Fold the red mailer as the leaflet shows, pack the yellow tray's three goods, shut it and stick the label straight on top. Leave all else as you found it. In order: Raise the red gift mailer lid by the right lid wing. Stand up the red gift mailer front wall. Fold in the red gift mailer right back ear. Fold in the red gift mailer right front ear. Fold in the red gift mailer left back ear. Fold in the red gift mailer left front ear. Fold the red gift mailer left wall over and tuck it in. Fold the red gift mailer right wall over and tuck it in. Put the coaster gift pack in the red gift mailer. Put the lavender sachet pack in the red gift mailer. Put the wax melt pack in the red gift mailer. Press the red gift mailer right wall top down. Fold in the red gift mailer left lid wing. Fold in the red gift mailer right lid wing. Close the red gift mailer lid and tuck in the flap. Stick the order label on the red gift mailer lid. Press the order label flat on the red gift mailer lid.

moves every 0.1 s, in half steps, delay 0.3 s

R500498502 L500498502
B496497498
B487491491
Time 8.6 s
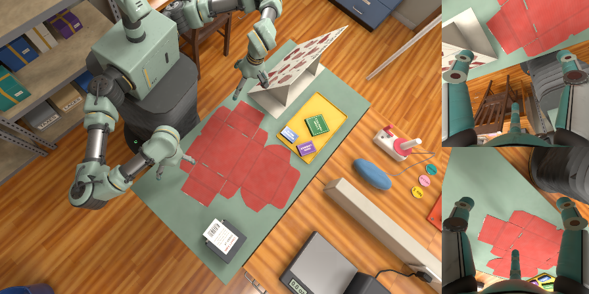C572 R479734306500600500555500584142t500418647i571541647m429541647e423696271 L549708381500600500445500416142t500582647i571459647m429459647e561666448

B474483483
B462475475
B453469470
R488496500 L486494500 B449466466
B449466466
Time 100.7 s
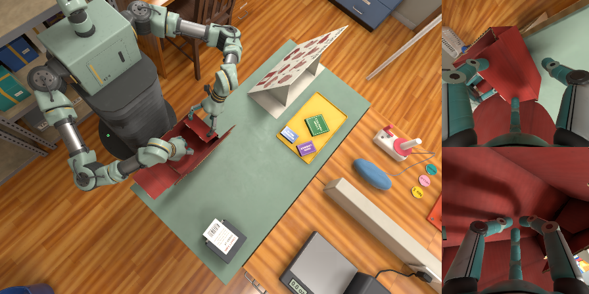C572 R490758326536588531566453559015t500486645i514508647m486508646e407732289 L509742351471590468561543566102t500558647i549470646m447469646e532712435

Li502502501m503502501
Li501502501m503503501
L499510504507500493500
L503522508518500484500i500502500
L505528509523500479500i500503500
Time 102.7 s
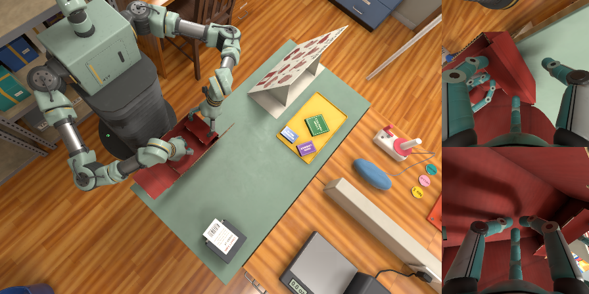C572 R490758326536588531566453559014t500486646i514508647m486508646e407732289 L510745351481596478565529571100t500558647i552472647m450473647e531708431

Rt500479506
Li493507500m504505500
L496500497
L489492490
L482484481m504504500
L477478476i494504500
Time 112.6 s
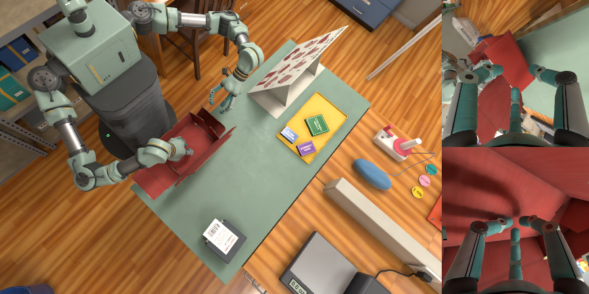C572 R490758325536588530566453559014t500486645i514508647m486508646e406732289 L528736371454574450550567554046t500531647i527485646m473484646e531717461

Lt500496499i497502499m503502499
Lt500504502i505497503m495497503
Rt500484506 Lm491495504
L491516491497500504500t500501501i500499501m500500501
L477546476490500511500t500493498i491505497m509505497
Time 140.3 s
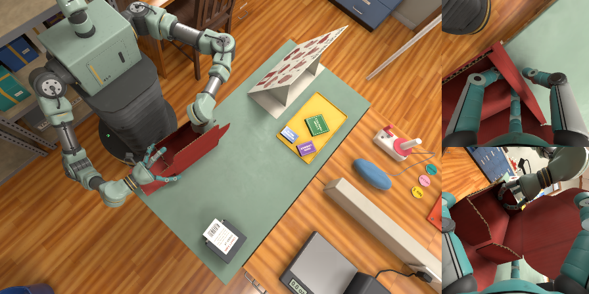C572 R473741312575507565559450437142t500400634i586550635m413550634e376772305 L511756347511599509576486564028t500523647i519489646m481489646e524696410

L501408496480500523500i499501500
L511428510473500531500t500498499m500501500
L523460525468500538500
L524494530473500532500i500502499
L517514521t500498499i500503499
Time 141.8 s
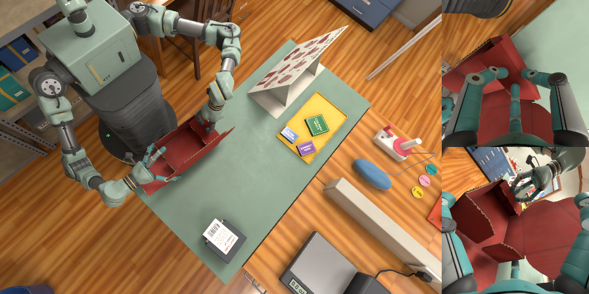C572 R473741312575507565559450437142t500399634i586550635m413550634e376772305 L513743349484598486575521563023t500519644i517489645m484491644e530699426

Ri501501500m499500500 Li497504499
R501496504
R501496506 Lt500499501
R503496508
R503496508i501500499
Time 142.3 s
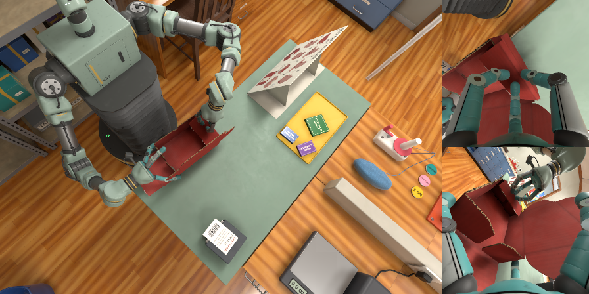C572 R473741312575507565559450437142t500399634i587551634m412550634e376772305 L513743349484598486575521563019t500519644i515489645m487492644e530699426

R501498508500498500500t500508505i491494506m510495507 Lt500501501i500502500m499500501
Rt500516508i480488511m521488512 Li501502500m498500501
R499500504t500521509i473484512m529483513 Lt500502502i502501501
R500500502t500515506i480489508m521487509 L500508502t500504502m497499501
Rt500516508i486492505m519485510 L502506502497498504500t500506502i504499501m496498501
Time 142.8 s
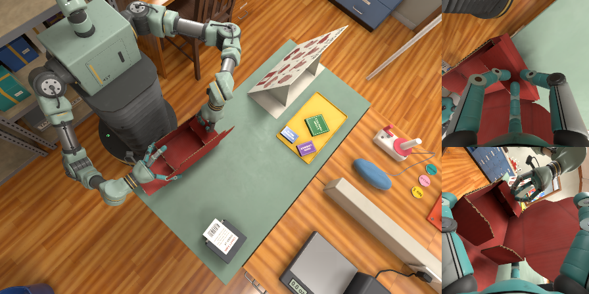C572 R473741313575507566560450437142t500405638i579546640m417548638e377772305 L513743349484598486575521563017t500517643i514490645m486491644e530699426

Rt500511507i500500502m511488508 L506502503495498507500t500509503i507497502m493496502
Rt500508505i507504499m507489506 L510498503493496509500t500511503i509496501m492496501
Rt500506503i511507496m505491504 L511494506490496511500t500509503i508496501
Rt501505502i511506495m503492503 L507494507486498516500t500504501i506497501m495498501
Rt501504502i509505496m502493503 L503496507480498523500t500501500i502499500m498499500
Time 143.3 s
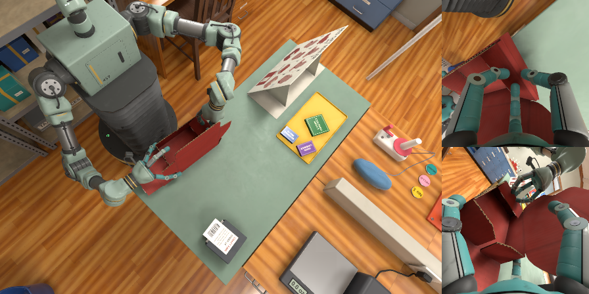C572 R473741313575507566560451437142t500409641i563536648m421549640e377772305 L514744349482597484574524563031t500525646i520488646m480488646e530701427

Rt501503502i507504497m502494503 L501500506476500529500
Rt501503502i505503498m502496503 L503504505473500531500
Rt501503501i504502498m503496502 L503504505471500530500
Ri503502498m503497502 L502504502474500529500
L494502499481500519500t500494498i493504498m507504498
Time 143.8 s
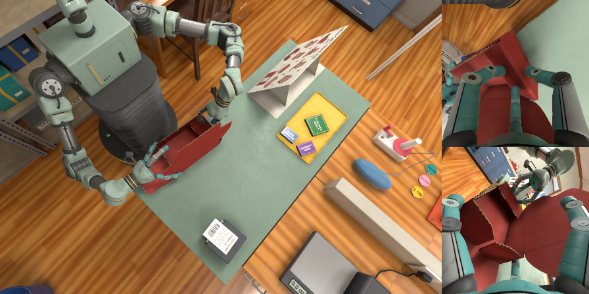C572 R474741313575507566560450437142t500407641i576544643m418548639e377772305 L515743349467590471568543559040t500528647i524486646m476486646e532708435

Rt500502501i502501499 L487500492490500511500t500498500i498501500m502501500
L482498487t500493498i491505497m509505497
L480496487t500492497i491505496m509505496
Lt500501501i503499502m498498502
L489496494i506496503m494496503
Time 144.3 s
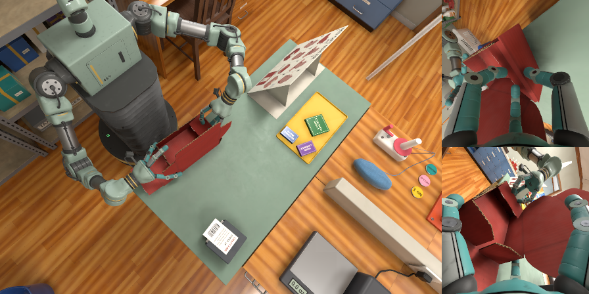C572 R474741313575507566560450437142t500406640i579546641m418548638e377772305 L514744348456581461561559553031t500525646i520488645m480489645e532715439

Rm503497503 Lt500504502i507496503m493496503
L496498499
hold
Li501499500m498499500
Rt500501501m502499501 L494502497502500498500t500501500i503498500m497498500
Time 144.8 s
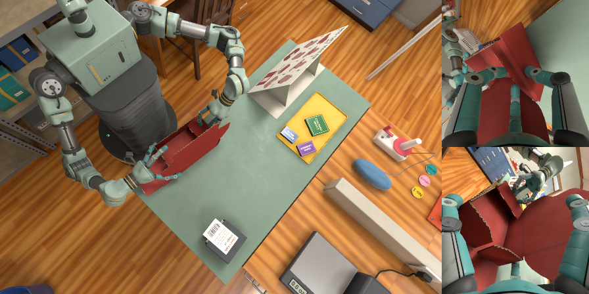C572 R473741313575507566560450437142t500406639i580546640m416549638e376772305 L512743347456581461561559553036t500528647i522487646m478487646e532715438

R499496504t500499500m500500499 L493504495507500493500t500500499i501499500m499499500
Rt500499499i502501499m498501499 L489504492510500487500t500504499i504498500m496498500
R498494502500502500500t500501500i501500500m500499500 L487506490512502486500t500501499i501500500m499500500
R496494501t500500499i501501499m499500500 L485506490512502484500t500506500i505497500m495497500
R496494499t500497498i503502497m498501498 L487508490514502484500t500503500i502499500m498499500
R496496501t500491492i508505493m493504494 L487508490514500484500t500507500i506497500m494497500
Rt500491492i508505494 L487510492514500484500t500503500i502499500m498499500
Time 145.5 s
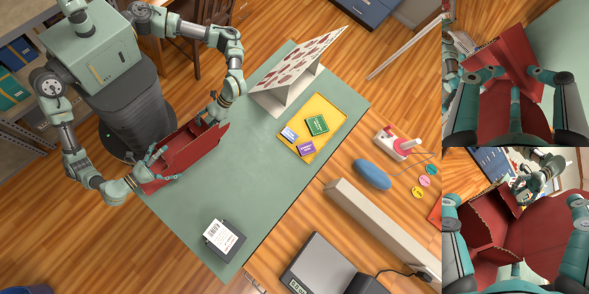C572 R473741313575507566560450437142t500404638i581546640m414550636e376772305 L511745346461585466564552556044t500532646i525485647m474485646e531713434

Rt500495495m497501498 L487510492512500484500t500507500i506497500m495497500
Rt500499500m501499501 L487512494512500484500i505497500m495497500
Rt500502502 L491514495515500482500t500504500m495497500
Ri501500499 L491516495519500479500t500501500i502499500m498499500
Rm502499501 L493520495524500473500t500497499i496503499m504503499
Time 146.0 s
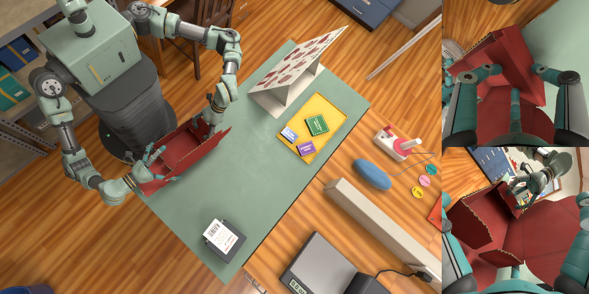C572 R473740313576507565559450437142t500395630i589551634m408553631e376772305 L509747344471592475570539560059t500541647i531482647m469482646e530708427

Rm502498501 L492522497527500468500t500485497i482511495m518511495
L496524499529500466500t500478494i473517489m527517489
L498522502529500468500t500471489i466520481m534521481
R500496502 L498514502522500475500t500481492i480512488m520513488
L498506502512500484500t500486496i492505498m508506498
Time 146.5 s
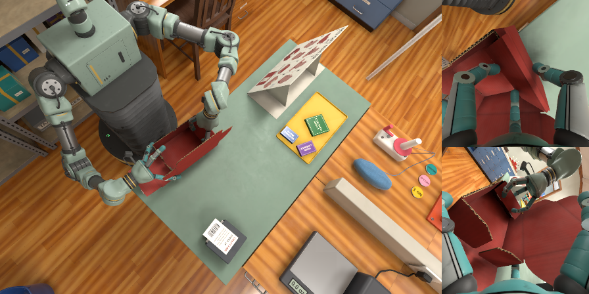C572 R473740313576507565559450437142t500397632i589551633m411552633e376772305 L508751343485598487574520564055t500539646i529483645m471482645e528703420

Rm499501499 Lt500495501i501499505m499499505
Lt500500502i506496507m494496507
Lt500503502i508495506m492496506
Rm499501499 Lt500494498i496502498m504502498
Rm498501499 Lt500482491i482511486m518511486
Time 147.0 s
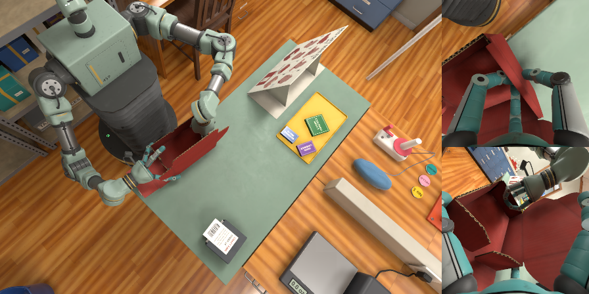C572 R473740313576508565559450437142t500396632i589551633m411551633e376772305 L509754344502600501576498565008t500521643i507496639m493496639e525697411

L498498502t500478488i477514481m523514481
Rt500501501 Lt500480490i482511487m517511487
Lt500483493i485508491m515509491
Rm501499501 Lt500489497i491505497m508505497
Rt500502501m502498501 L498502502t500494499i497502500m503502500
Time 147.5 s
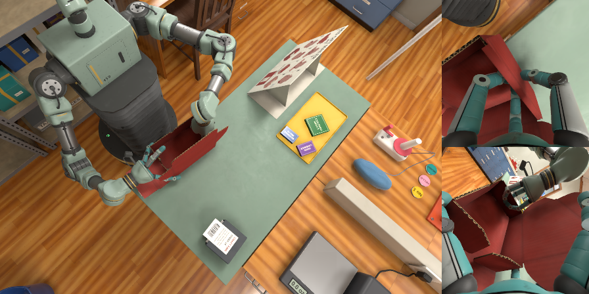C572 R473740313576508565559450437142t500396632i589551633m409553632e376772305 L508754344502600501576498565004t500517642i506497638m495497638e525698411

L498508502t500497499i500500501m499500501
Rm502498501 L500514502t500499500i503499502m497499502
L500516502t500501500i504498502m496498502
Rm499500500 L500512502t500501501i505497503m495497503
Lt500502501i505497502
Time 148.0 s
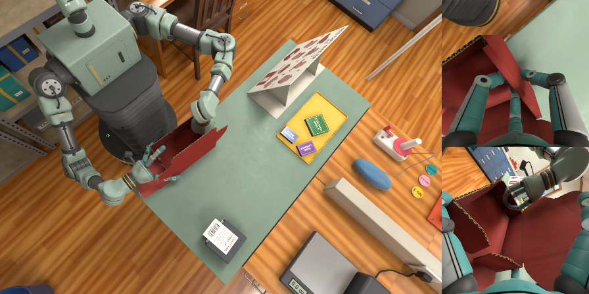C572 R473740313576508565559450437142t500398632i589551633m411551633e376772305 L508755344502600501576498565006t500518644i507496642m493496641e525698411

Lt500500501i503498502
Lt500510501i514492502m486492502
Lt500518501i518490502m481490502
Rt500499500 Lt500515500
Lt500506500
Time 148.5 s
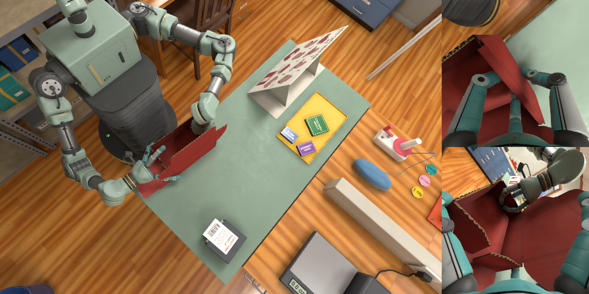C572 R473740313576508565559450437142t500398632i589551633m410552632e376772305 L508757344502600501576498565017t500521646i513492645m488493645e525699411

Lm497498500
Rt500501500
Lt500499500
L500496502
Rm501499500
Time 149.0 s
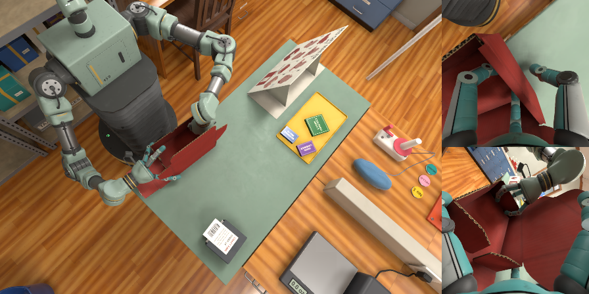C572 R473740313576507565559450437142t500397632i589551633m410552633e376772305 L508757344501600501576498565054t500535647i530483647m470483647e525699411

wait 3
L498466502t500499500i499501500m501500500
Rm498501499 L499438504t500494499i492505498m508504498
L499410504495500503500t500497500i497502500m503501500
Rm498501499 L503408508492500511500t500495500i496502500m503502500
Rt500500501 L515428522480500523500t500496501i497501501m502502501
L525454534473500532500t500496500m503502500
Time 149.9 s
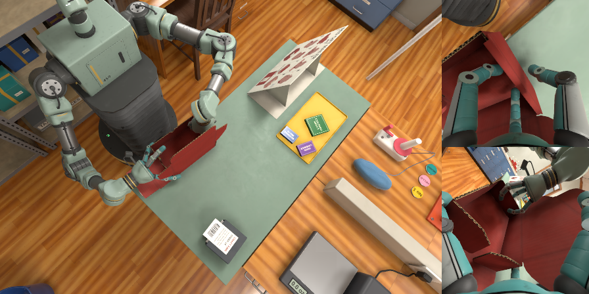C572 R473740313576507565559450437142t500397632i589551633m411551633e376772305 L509751343502600501576498565046t500532646i526485646m474485646e525697411

L525484534476500529500t500496499i495503498m505503499
Rm501500500 L515504522t500487496i484509493m515509494
L503514508t500496499i495503498m504502499
L498518502t500503501i504498502m497498502
Rt500501500 L496518499
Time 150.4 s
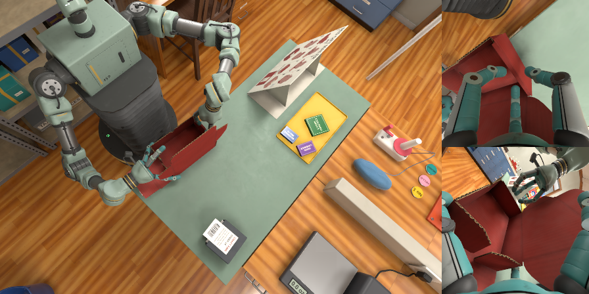C572 R473740313575507565559450437142t500397632i589551633m410552632e376772305 L512740348486598487574519564034t500526646i521488646m478487646e529695422

L498518502
L500514502i503498501
Rt500499499 L500514502i504498501m496498501
Rm498500499 Li504498502
Li505499502m495499502
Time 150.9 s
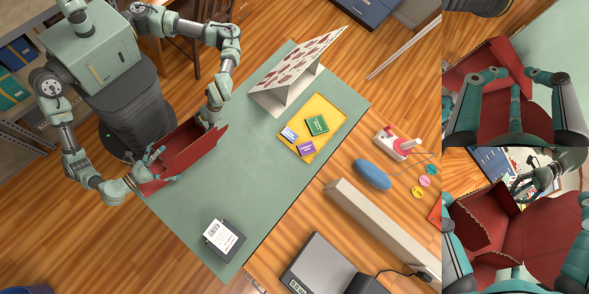C572 R473740313576507565559450437142t500398633i589551633m412551633e376772305 L512743348484598486574521564032t500526646i520488645m480488645e530698425

Li505499503
Rm499500499 Li506498503m494499503
Lm493499503
Li507498503
Rt500494495i506504495m492505494 Li507498503m492498503
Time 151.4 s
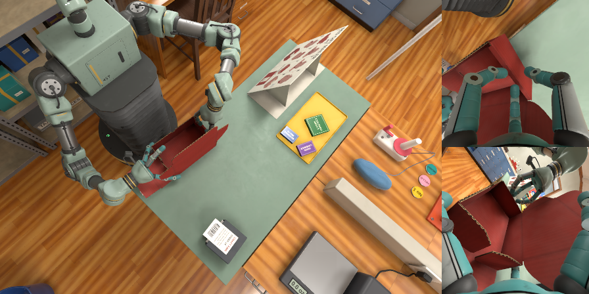C572 R473740313575507565559450437142t500397632i589551633m410552633e376772305 L512743348484598486574522564032t500526646i520488645m480487645e530699425

Rm491505492 Li508498504m491498504
Ri505503496m493504495
Rm499501499 Li509498504m490498504
R480494487 Li510498504
R445488460498502498500 Lm489498503
R409482444489502494500m501499500e430482480 Li511497504m488498503
R382478449472506486500m498501497e404482482
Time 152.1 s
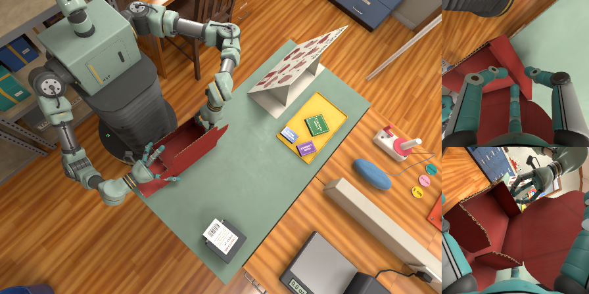C572 R473740313575507565559450437142t500391627i594554630m403556627e376772305 L512743348484598486574522564032t500526646i520488646m480487646e530699425

R373478470456508480500e390486494 L491498495500498502500t500492500i499502501m501502501
R372480488445510474500 L482468485495496505500t500490501i497502501m503502501
R375482498441510471500 L463454462488492514500t500496500i497502500m504501500
R374482502440510471500 L439454435479490521500t500496500i495502500m506502500
R396484503449508476500 L421482420474486527500i495503500m506502500
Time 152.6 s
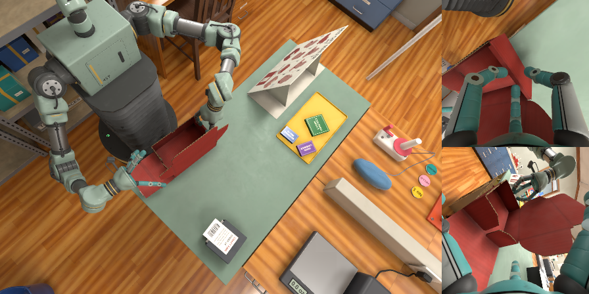C572 R453737304579511561553436444142t500391627i594554630m408553633e357769303 L511742347483598485574522564030t500522646i520489647m478489647e529699424

R435488505468504485500 L417512415474486527500t500499500i499501500m501500500
L431540429479488521500t500493497i491505496m509505496
L453564451t500499500i499501500m502501500
L471578474493498507500
L482580487m498499501
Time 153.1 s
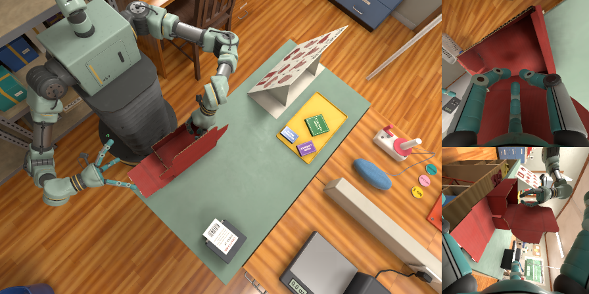C572 R433735303585517550537413468142t500391627i594554630m408553633e338767307 L498738333471591470564542565018t500517647i515492647m484491647e527707416

L487570494
L492556499t500501500
L496544501
R500498502 L500536502
L500528502
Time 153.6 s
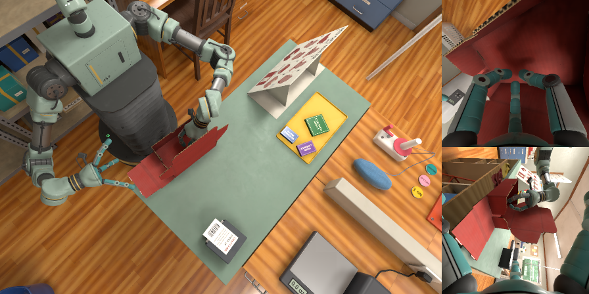C572 R433735304584517551537413468142t500391627i594554630m408553633e338767307 L493753327468588466561547564015t500515647i514493647m486492646e526718414

L499516504
L500512502
Lt500505503
Lt500507504
Lt500509505
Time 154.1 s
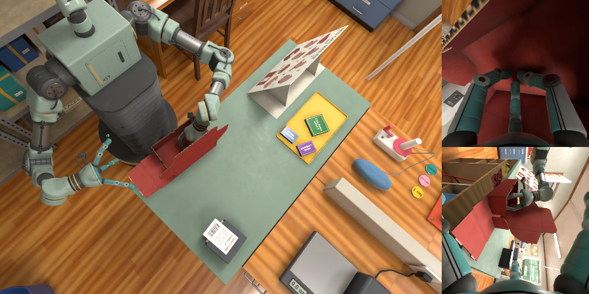C572 R433735304584517551537413468142t500391627i594554630m408553633e338767307 L493759327468588465561547564012t500511644i514493647m486492646e525721415

Lt500510505
Lt500511505
R500498500 Lt500512505
Lt500513506
R500498500 Lt500514506
R500498500 Lt500515506
L498510502t500515506
Lt500516506
Lt500516506
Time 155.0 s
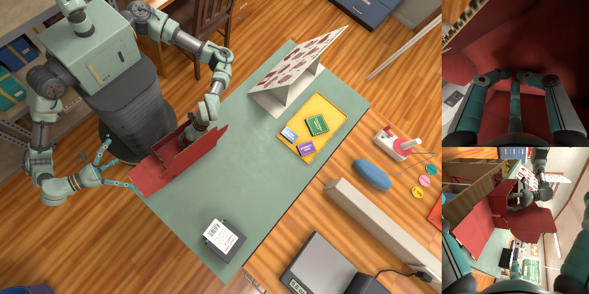C572 R433735303584517551537413468142t500391627i594554630m408553633e338767307 L493759327468588465561547564013t500512645i514493647m486492646e525721415

Lt500517506
Rt500503503i498499502m500500499 Lt500518506
Rt500512510i491495508m508496505 Lt500518506
Rt500521516i482490514m515491510 Lt500519506
Rt500522515i480488514m517490510 Lt500519506
Rt500515510i485491510 Lt500519506
Lt500520506
hold
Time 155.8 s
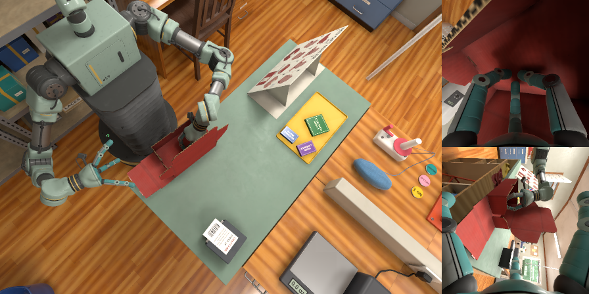C572 R433735303584517551537413468142t500403637i586550637m417548640e338767307 L492758327468588465561547564014t500514645i514493647m486492646e525721415

Rt500501500
R499500504498500500500t500505499i496498500m504497500
R492510511492502497500t500512500i489494500m511494500
R485522518485502492500t500511500m511494500
R480532523481504491500t500510500i491495500m510494500
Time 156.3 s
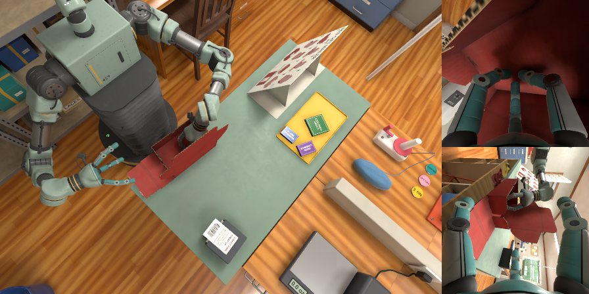C572 R432735303584517551537413468142t500418647i571541647m428541646e338767307 L492758327468588465561547564014t500514645i514493647m486492646e525721415

R478536525479504489500t500506500i491495500m510494500
R478538527479504491500t500505500i491494500m510494500e473528549
R478538527477504489500t500505500i491495500m510494500
R478538527477504491500t500506500i491495500m510494500
R478536527477504491500t500507500i490495500m510494500 Lt500519507
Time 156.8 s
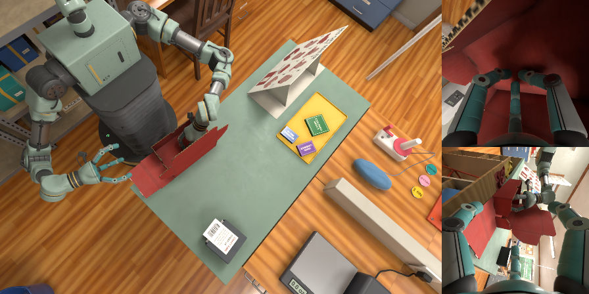C572 R430739306586518548532409476116t500433647i557533647m444532647e334770312 L492758327468588465561548564014t500515645i514493647m486492646e525721415

R478538525477504491500t500508500i490494500m510495500
R478538525479502489500t500509500i491495500m504498500
R480540523479502489500t500509500i496497500m504498500
R481540521481502491500t500508500i497498500 Lt500519506
R485544520483504493500t500499500m501499500
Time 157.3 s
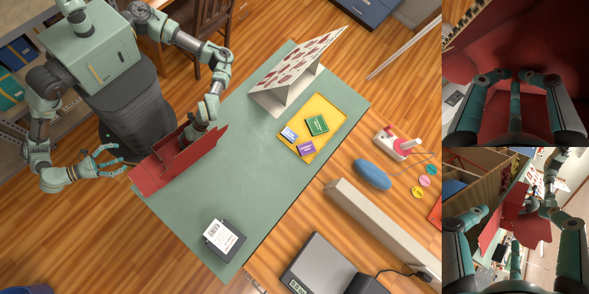C572 R425748311589518542524403491084t500445647i541524647m460523647e326776326 L492758327468588465561548564014t500514646i514493647m486492646e525721415

R488546516485504494500t500508498i487493497m512493497
R492548511489502494500t500504500i499500500m501500500
R497548506490502497500t500505500
R502548500494500497500m495503501
R505548497
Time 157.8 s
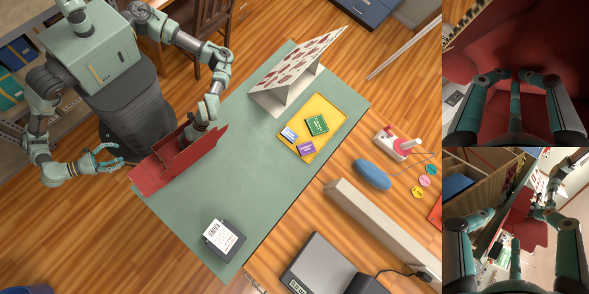C572 R421757315591518538518402502070t500452647i535520646m465521646e322778335 L492758327468588465561548564014t500514646i514493647m486492646e525721415

R507548493498500500500
R509548491
R512542490
R514534486
R516520484e522508489
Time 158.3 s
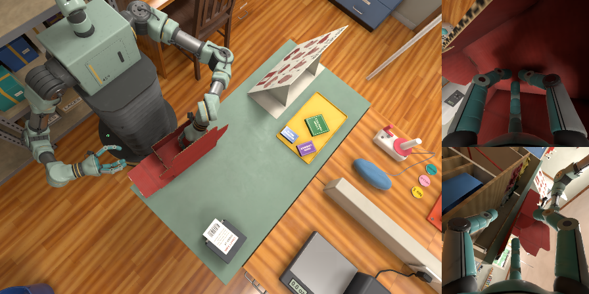C572 R422768314591517537516401506069t500457647i537521647m463522647e322780341 L492758327468588465561548564014t500514646i514493647m486492646e525721414

R517508482
R517502482
R517498480 Lt500519505
R517498480
R519498481
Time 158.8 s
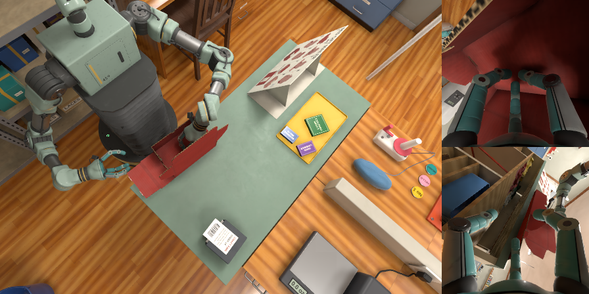C572 R424774311591517537516401506069t500457647i537521647m463522647e325781339 L492758327468588465561548564014t500514646i514493647m486492646e525721414

R519498482
R516498484
R512496488
Lt500518507
hold
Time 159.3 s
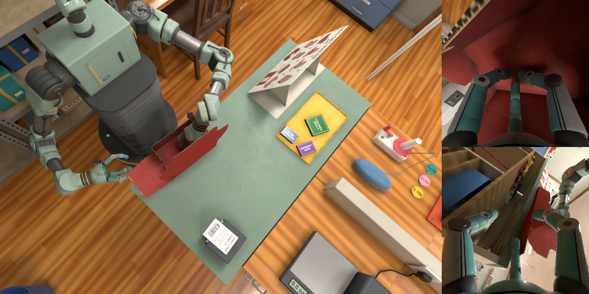C572 R428774307591517537516401506069t500457647i537521647m463522647e328781335 L492758327468588465561548564014t500515645i514493647m486492646e525721414

R502498502
hold
hold
hold
hold
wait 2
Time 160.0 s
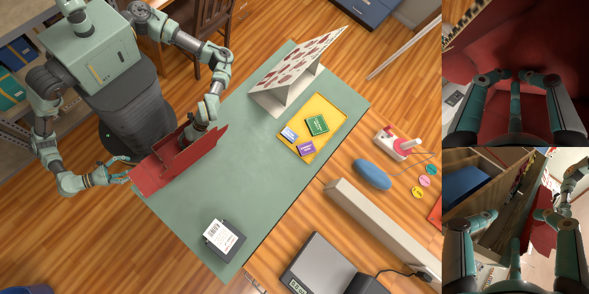C572 R429774305591517537516402507069t500457647i537521647m463522647e329781334 L492758327468588465561548564014t500514645i514493647m486492646e525721415

R498468500500492500500
R496440497500482500500
R499414496500472500500
R502408498500466500500
R509406505500462500500e536454404
R517408510500462500500e548456408
R531416511500466500500e563460414
R546424507500470500500m500502500e574464422
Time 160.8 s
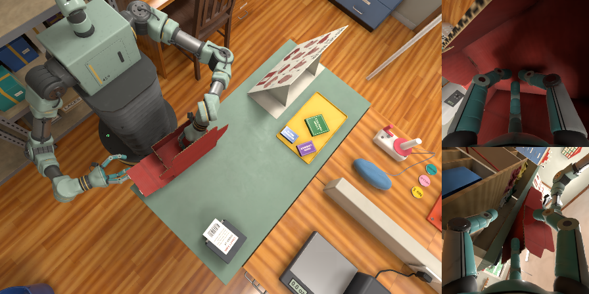C572 R429761305585517550515402509069t500457647i537522647m463521646e332774319 L492758327468588465561547564014t500514645i514493647m486492646e525721415

R561436497498478500500
R572446490498484502500
R579454483495490503500m498503501
R581460481495496505500
R585466486495502503500
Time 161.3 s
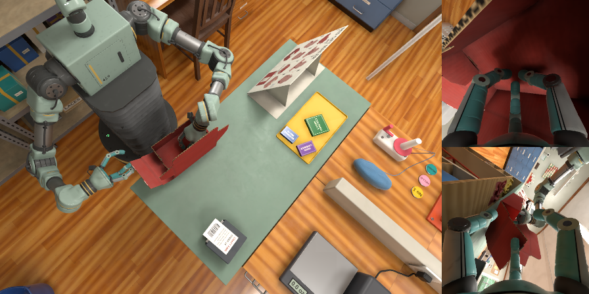C572 R436746306572518567513402512069t500457647i537522647m464520646e346767303 L492758327468588465561547564014t500514645i514493647m486492646e525721415

R586470494498508502500
R588474507495512503500m498501500
R587478515493514507500
R575484523486510516500m498501500e565480483
R561488527478506525500
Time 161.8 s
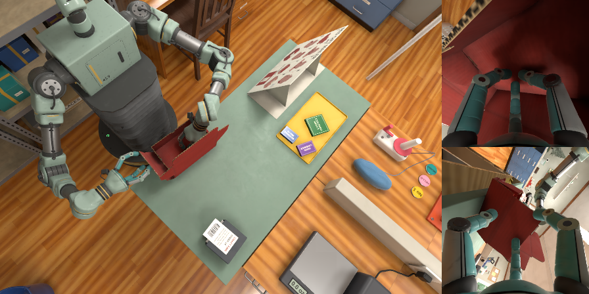C572 R453739303570521568515402514070t500457647i537522647m463522647e362762296 L492758327468588465561547564014t500514645i514493647m486492646e525721415

R544494529471502530500
R532498527469500534500m499500500
R523502522469500534500
R519502519471500536500
R518504517471502536500m500499500
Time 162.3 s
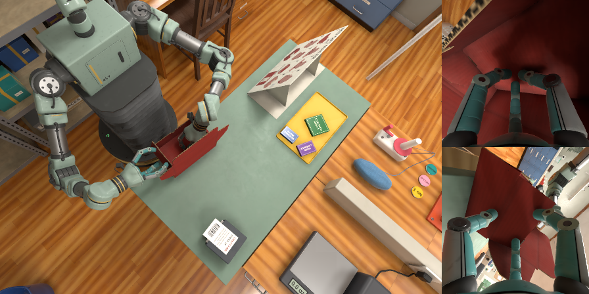C572 R467737307570539560529408526071t500457647i537522647m462523647e374754291 L492758327468588465561547564014t500514645i514493647m486492646e525721415

R516506516471500536500
R516508514469500536500i501499499
R516510514469500536500
R516514514469500536500m501498500
R514518514471500534500
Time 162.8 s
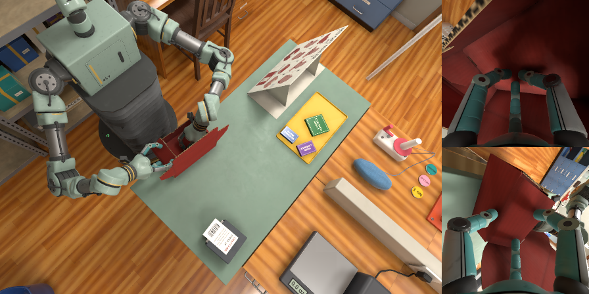C572 R470738310558564551548423542071t500457647i537522647m462523647e380743285 L492758327468588465561547564014t500514645i514493647m486492646e525721415

R512522514471500534500i500500501
R510524512471500536500m501497501
R509528509469500536500
R507528507471500534500m501497500
R503522505478500523500
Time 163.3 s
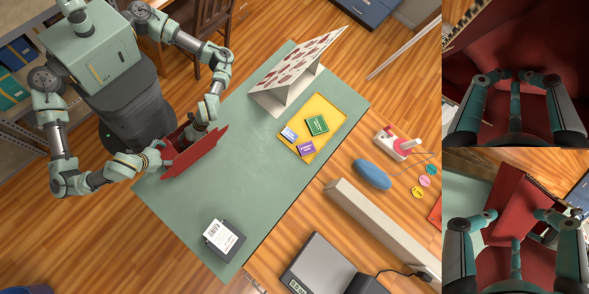C572 R472742312540585534564447556071t500457647i538521646m462523647e390729282 L492758327468588465561548564014t500514645i514493647m486492646e525721415

hold
Rm501499500
R500500502500500502500 Lt500519507
Rm501500500
hold
